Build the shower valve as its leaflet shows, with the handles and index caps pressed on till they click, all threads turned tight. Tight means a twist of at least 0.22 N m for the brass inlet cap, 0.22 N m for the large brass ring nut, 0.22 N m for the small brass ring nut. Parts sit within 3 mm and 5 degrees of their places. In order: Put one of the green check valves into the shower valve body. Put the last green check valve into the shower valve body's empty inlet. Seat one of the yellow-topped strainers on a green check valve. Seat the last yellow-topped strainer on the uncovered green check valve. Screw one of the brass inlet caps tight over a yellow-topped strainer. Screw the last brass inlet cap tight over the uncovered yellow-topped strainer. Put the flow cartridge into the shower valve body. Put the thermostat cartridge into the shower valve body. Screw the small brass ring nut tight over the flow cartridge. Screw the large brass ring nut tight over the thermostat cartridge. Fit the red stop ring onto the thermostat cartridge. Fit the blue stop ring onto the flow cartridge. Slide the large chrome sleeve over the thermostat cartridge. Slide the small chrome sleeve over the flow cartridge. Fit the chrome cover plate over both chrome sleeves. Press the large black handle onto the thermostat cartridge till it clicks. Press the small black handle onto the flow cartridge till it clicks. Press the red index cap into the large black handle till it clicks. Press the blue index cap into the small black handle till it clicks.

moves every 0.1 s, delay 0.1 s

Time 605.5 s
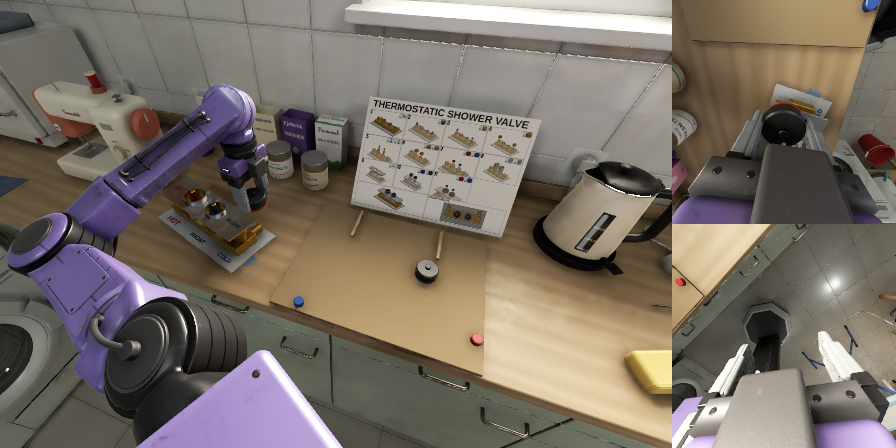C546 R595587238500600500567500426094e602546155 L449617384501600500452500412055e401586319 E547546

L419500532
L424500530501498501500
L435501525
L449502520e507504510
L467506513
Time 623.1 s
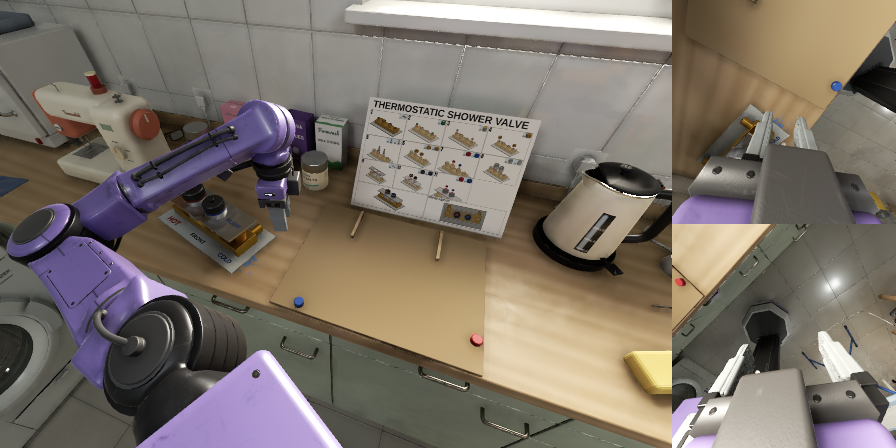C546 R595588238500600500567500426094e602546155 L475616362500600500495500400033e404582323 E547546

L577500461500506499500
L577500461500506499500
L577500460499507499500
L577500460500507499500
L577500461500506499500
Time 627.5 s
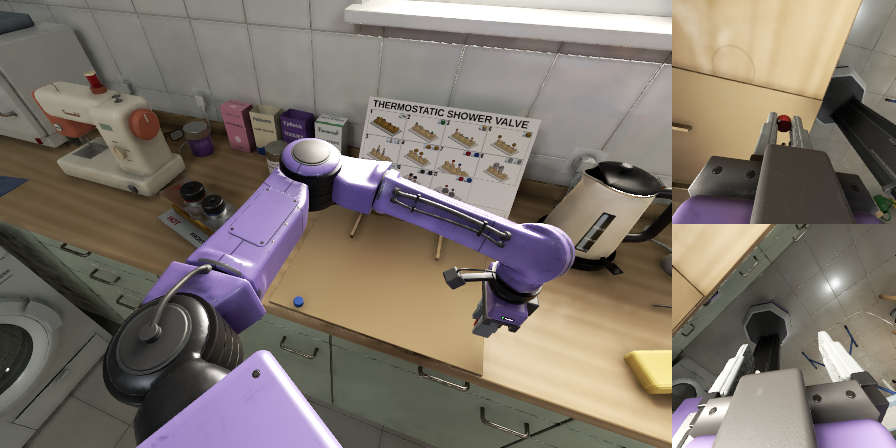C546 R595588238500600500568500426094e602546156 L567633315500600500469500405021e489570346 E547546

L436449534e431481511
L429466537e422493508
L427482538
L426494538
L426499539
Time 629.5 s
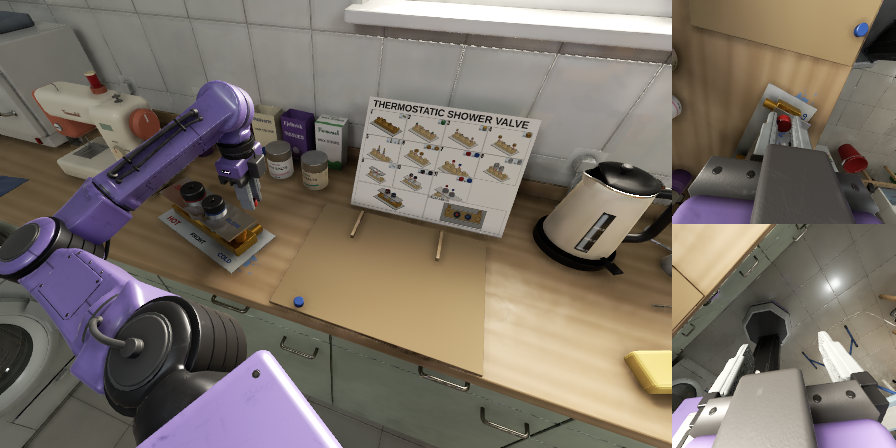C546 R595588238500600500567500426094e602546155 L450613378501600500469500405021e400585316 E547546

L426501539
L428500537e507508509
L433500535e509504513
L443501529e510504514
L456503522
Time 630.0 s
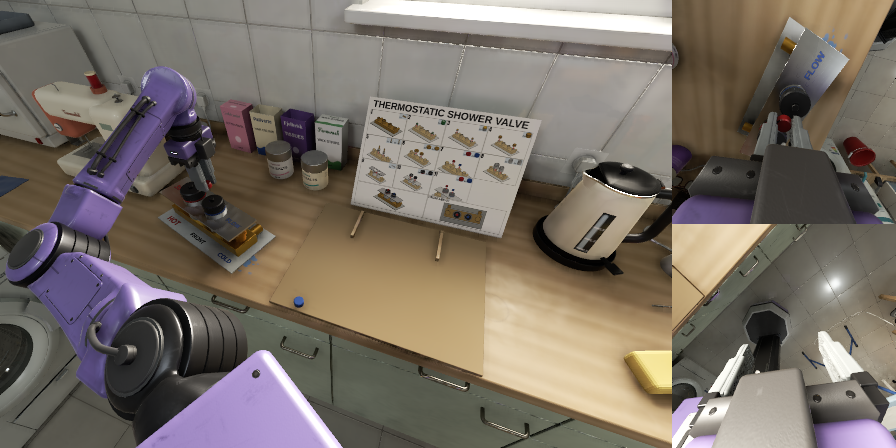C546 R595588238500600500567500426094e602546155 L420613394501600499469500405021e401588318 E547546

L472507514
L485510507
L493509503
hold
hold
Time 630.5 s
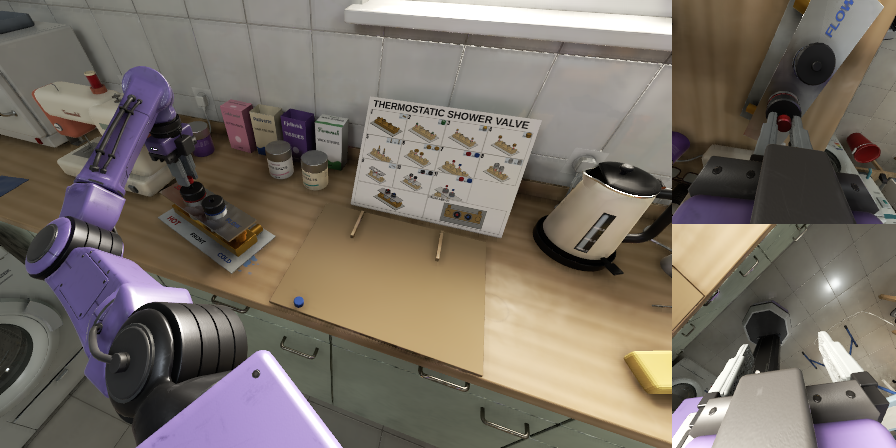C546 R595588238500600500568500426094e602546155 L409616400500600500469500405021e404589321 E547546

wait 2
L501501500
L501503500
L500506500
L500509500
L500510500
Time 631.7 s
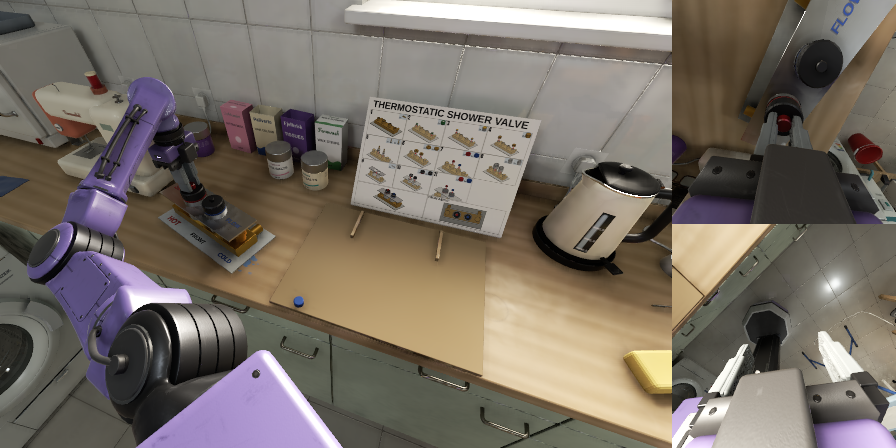C546 R595588238500600500567500426094e602546156 L408620401500600501469501405021e403591321 E547546

L500505500
L500501500
hold
hold
hold
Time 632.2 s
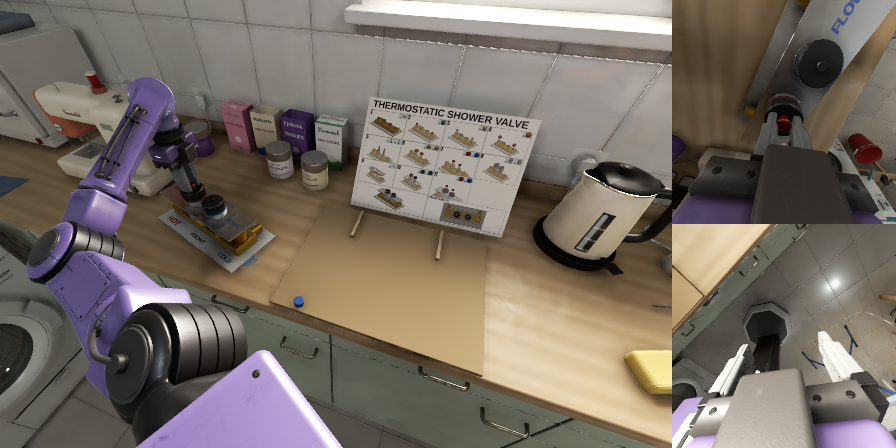C546 R595588238500600500568500426094e602546155 L408620400500600500469500405021e403590320 E547546

L500499500
L500497500
hold
hold
hold
L500498500500500500510
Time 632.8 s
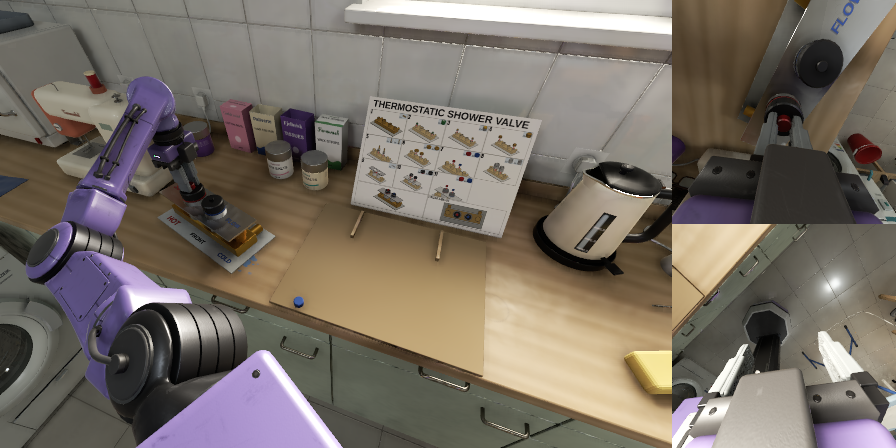C546 R595587238500600500567500426094e602546155 L408620400500600500469500405021e403590320 E547546

L500500500
hold
hold
hold
hold
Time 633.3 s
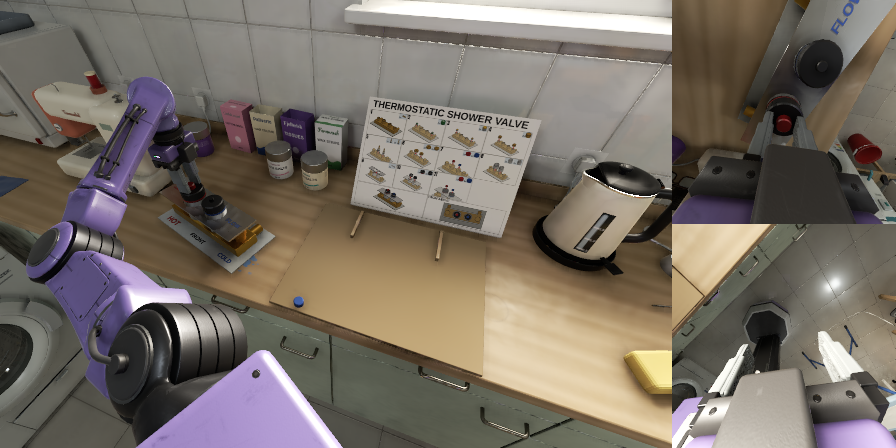C546 R595588238500600500568500426094e602546155 L408620400500600500469500405031e403590320 E547546

hold
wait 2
L500491500
L501483499
L506481496
L513485492500500500503
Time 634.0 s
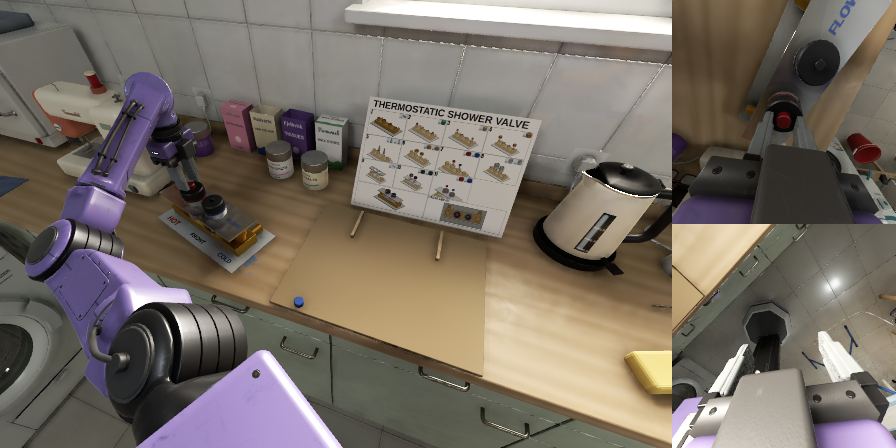C546 R595588238500600500567500426094e602546155 L408617400500600500469500405031e403589320 E547546

L525492483
L539496475
L553499466
L563500459
L569500455499499500500e492499486
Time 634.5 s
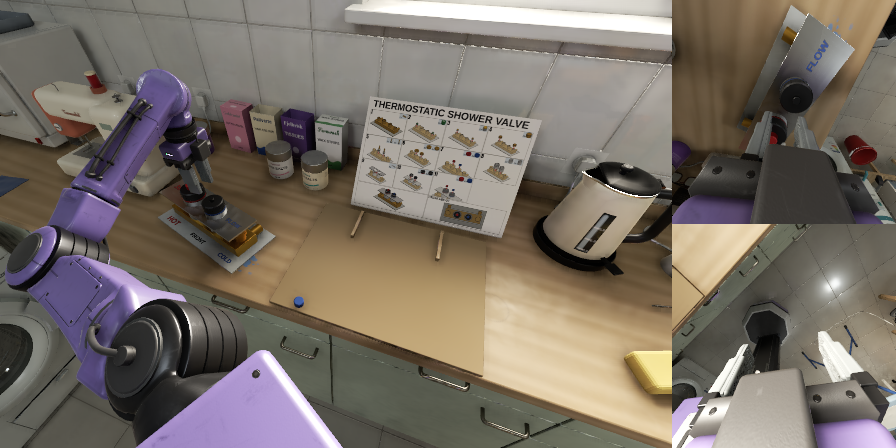C546 R595588238500600500567500426094e602546155 L422614391500600501469501405034e401588316 E547546

L572500453
L573501453499499499500
L573501453
L573501453
L573501453499499499500
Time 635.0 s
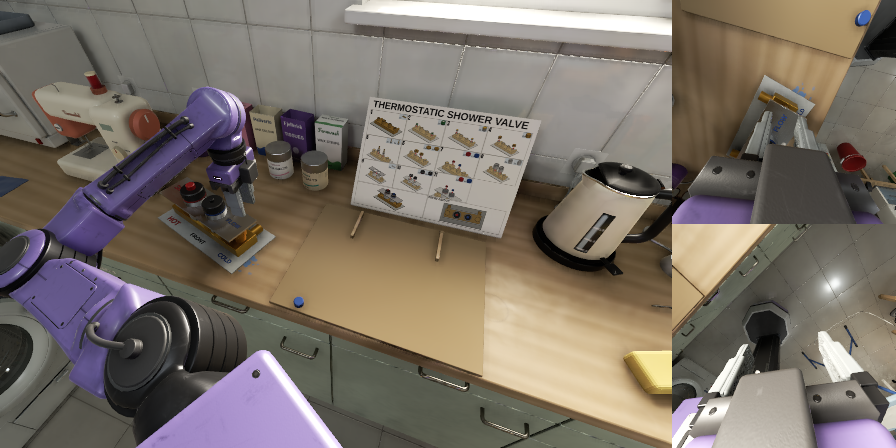C546 R595588238500600500567500426094e602546155 L452615372499600501470501405034e398587313 E547546

L573503453
L572507453
L570519454
L566533457
L556545464499499499500
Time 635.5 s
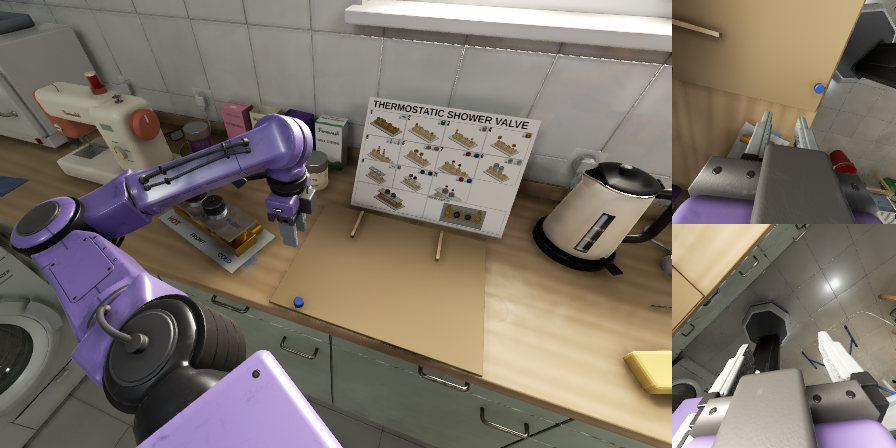C546 R595588238500600500567500426094e602546155 L482618353499600501471500404034e404581323 E547546

L544549471
L528542481
L516531489
L507517496
hold
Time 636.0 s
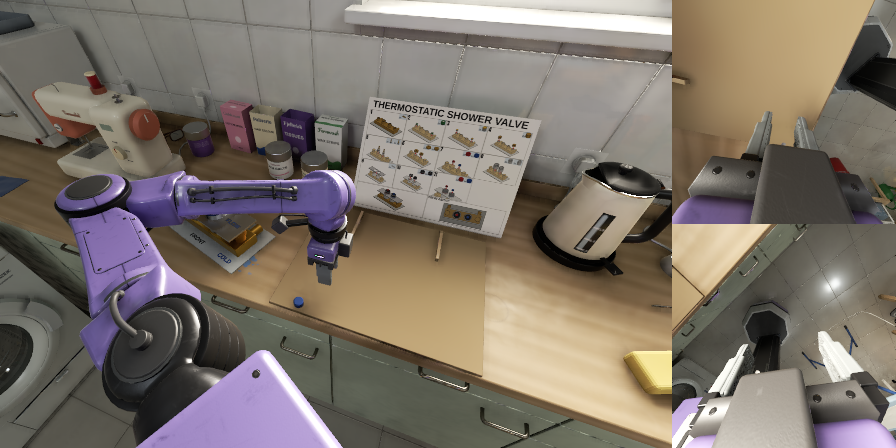C546 R595588238500600500568500426094e602546155 L496635343499600500472500404034e413578333 E547546

hold
L500501500
hold
hold
B496500503
B484500512
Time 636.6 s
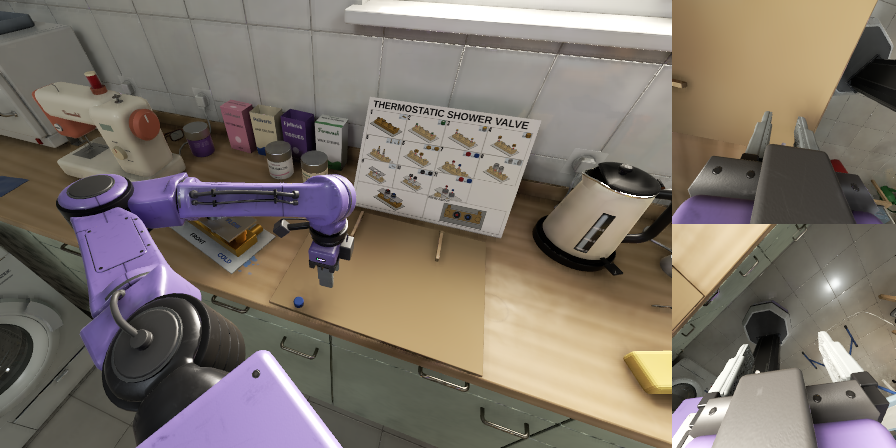C546 R595588238500600500567500426094e602546155 L497636343500600500472500404034e413578333 E547546

B471499522
L496498497 B467499526
B475499519
hold
hold
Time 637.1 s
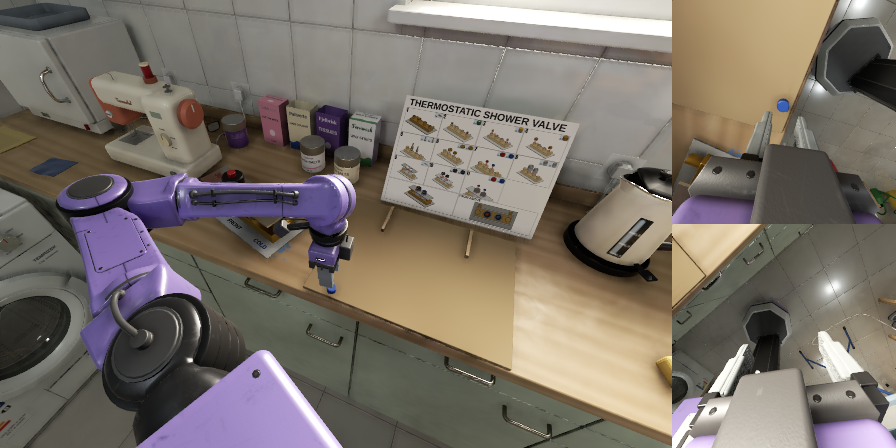C546 R596587238501600501567500426094e605547157 L498636344501600500472501404034e417578336 E547546

hold
hold
hold
hold
hold
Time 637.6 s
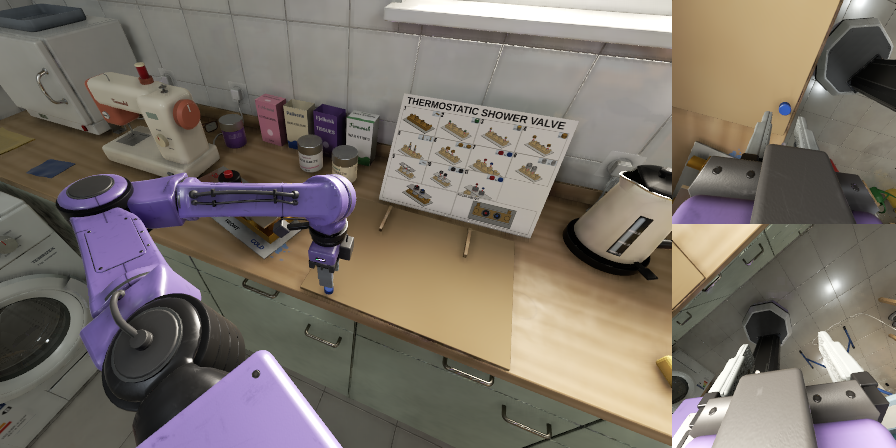C546 R595588238500600500568500426094e603546156 L497636343500600500472500404034e414578334 E547546

hold
hold
hold
hold
hold
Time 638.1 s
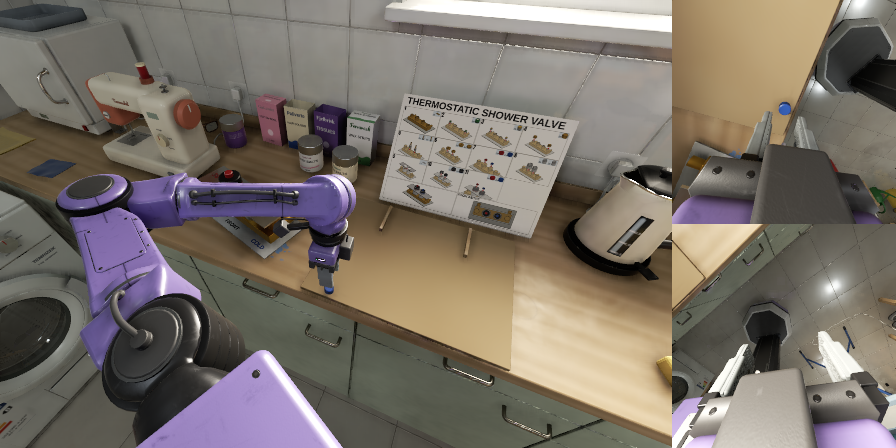C546 R595588238500600500568500426094e602546155 L496636343500600500472500404034e413578333 E547546

L500504500
L500507499
L499510499
L499510499
hold
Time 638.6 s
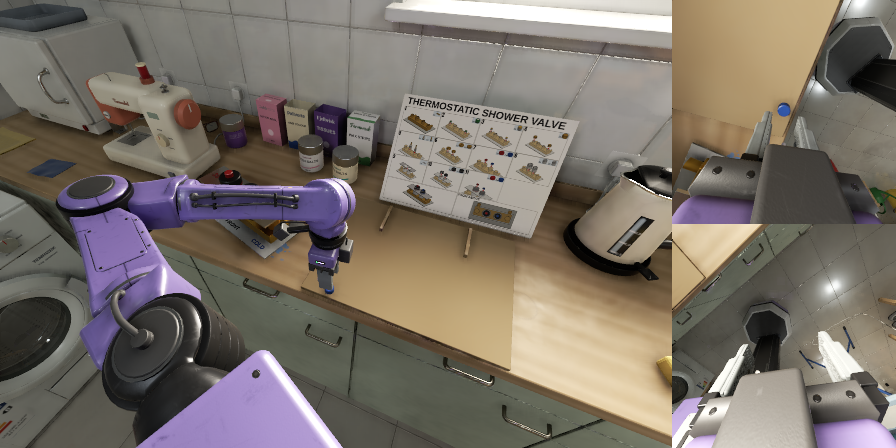C546 R595588238500600500568500426094e602546155 L496638343500600500472500404034e413578333 E547546

L500504500
hold
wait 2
L500501500
L500504500
L500512500
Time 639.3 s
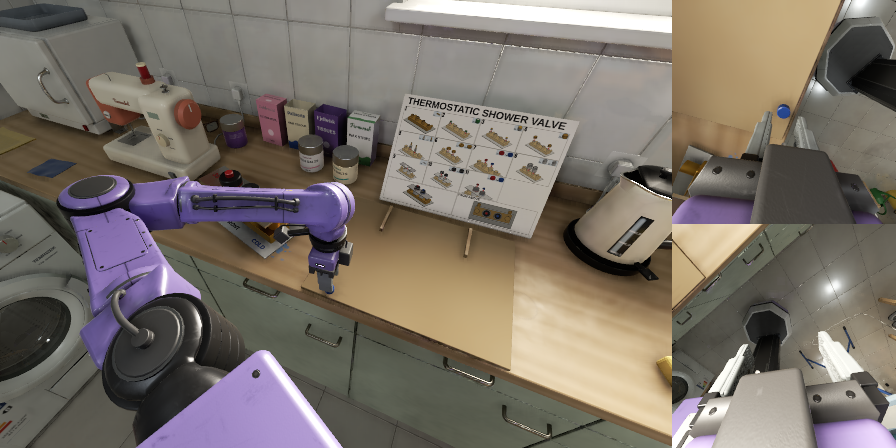C546 R595588238500600500568500426094e602546155 L496640343500600500472500404034e413579333 E547546

L500520500
L500523500
L500521500
hold
L500506500
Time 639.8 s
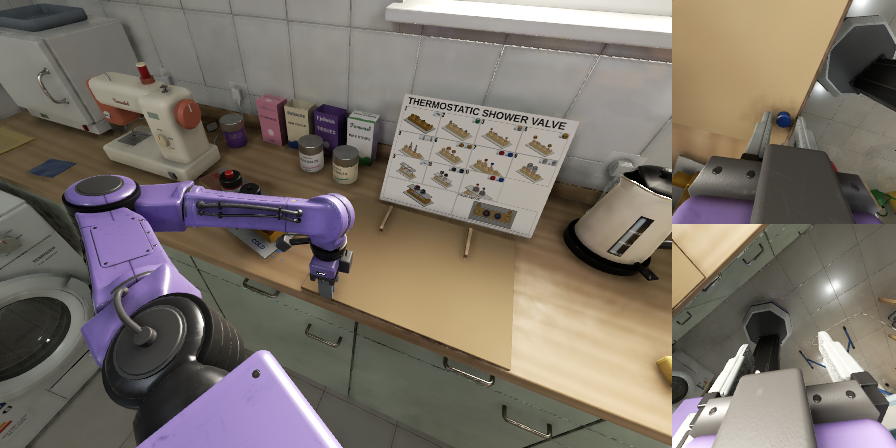C546 R595588238500600500567500426094e602546155 L496647343500600500472500404034e414579334 E547546

hold
hold
hold
L500500500500500500476
hold
hold
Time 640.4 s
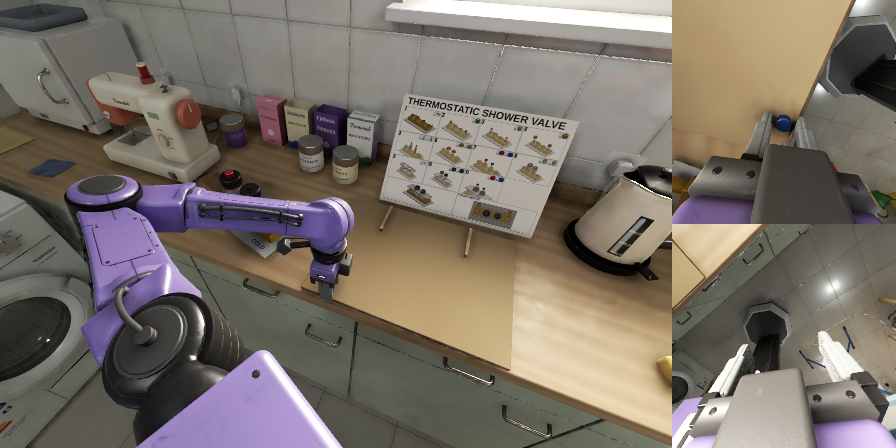C546 R595588238500600500567500426094e602546155 L496649343500600500472500404029e414579334 E547546

hold
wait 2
L500490500
L499477501
L496459505
L490446511
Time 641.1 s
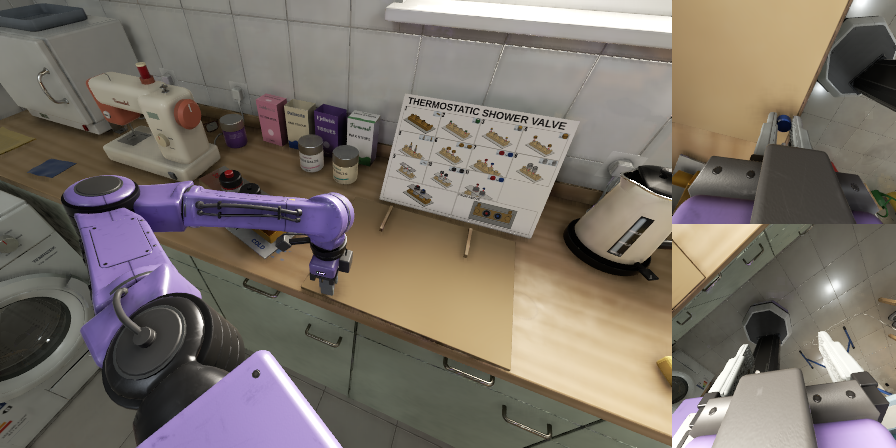C546 R595588238500600500567500426094e602546155 L496644343500600500472500404021e414579334 E547546

L480437522
L469435534
L457441547
L449452556
L444469561
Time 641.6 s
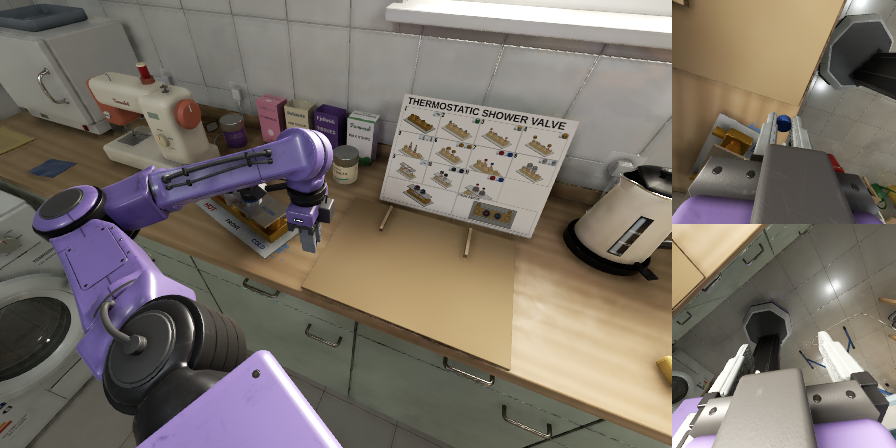C546 R595588238500600500568500426094e602546156 L485619356501600500472500404021e408580328 E547546

L443484563
L442495563
L442499563
L443501562
L446501558501500500500
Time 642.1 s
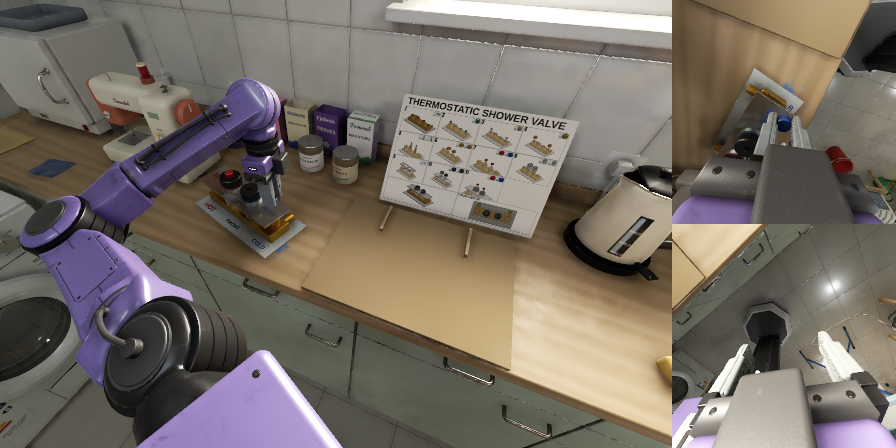C546 R595588238500600500567500426094e602546155 L462613382500600499472499404021e405582324 E547546

L454502549
L464503538
L478506525
L488510514
L495509506
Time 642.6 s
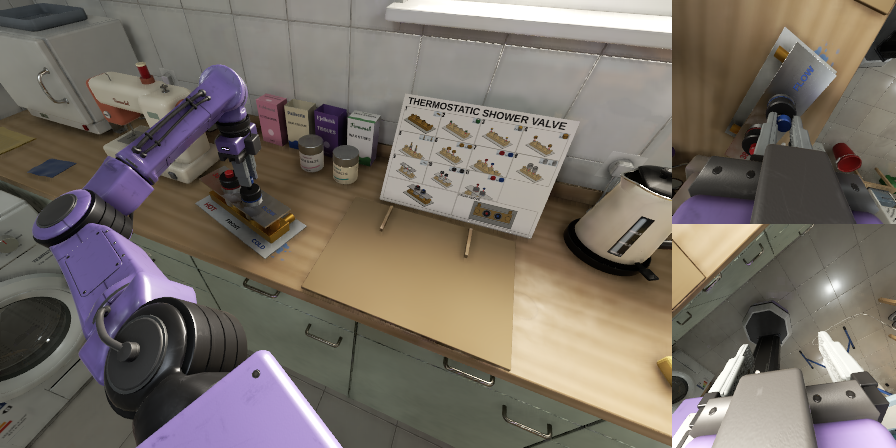C546 R595588238500600500568500426094e602546155 L446615399501600499472500404021e408581327 E547546

hold
hold
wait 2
L500501499
L500503499
L500506499
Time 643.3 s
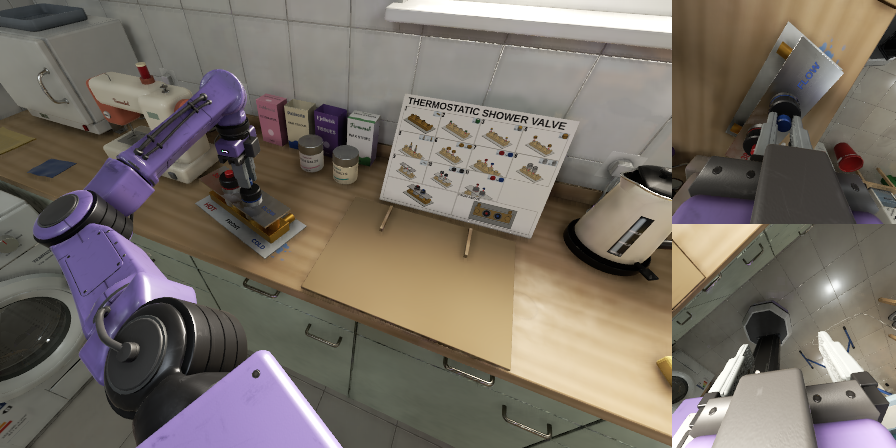C546 R595588238500600500567500426094e602546155 L445617400500600500472500404021e408581327 E547546

L500509499
L500510499
L500510500
L500510500
L500510500
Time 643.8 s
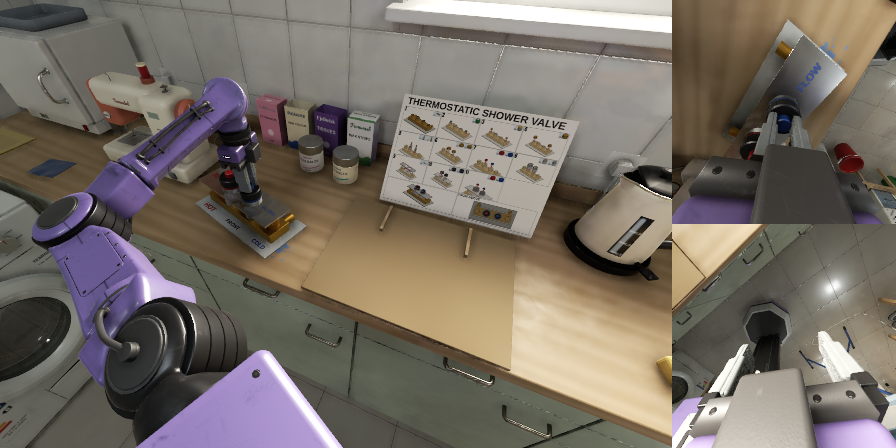C546 R595588238500600500567500426094e602546155 L445620400500600500472500404021e407582327 E547546

hold
hold
L500505500
L500502500
L500501500
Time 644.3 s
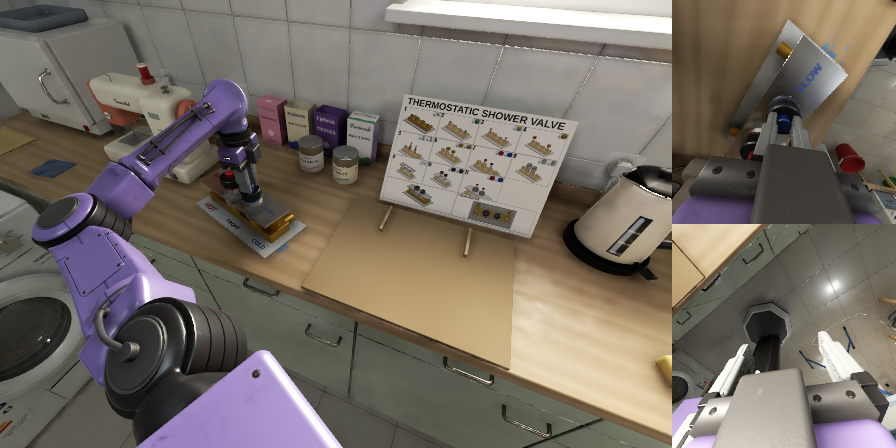C546 R595588238500600500568501426094e602546156 L446621400500600501472501404021e407582327 E547546

hold
hold
hold
L500499500
L500498500
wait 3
